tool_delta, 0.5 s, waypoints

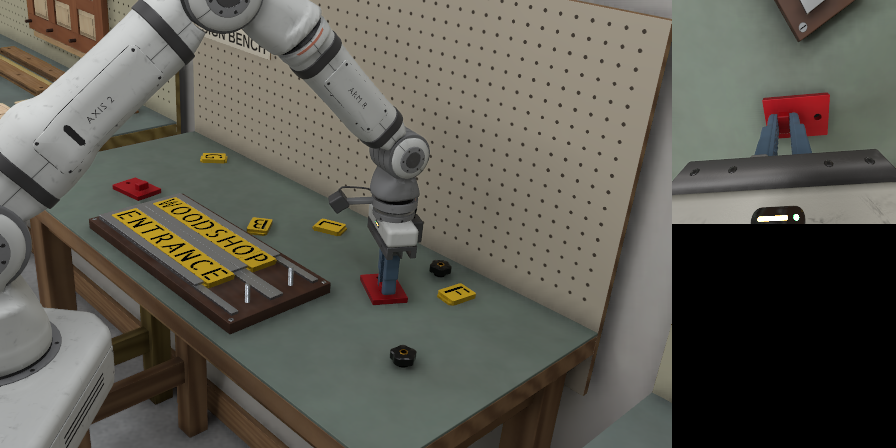R 116 626 1091, 0 100 1, -22 -1 97, 13. Base. Camera 651, 2 43 90, 100 -6 0

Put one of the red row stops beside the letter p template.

R519507468500498535495 B500500500
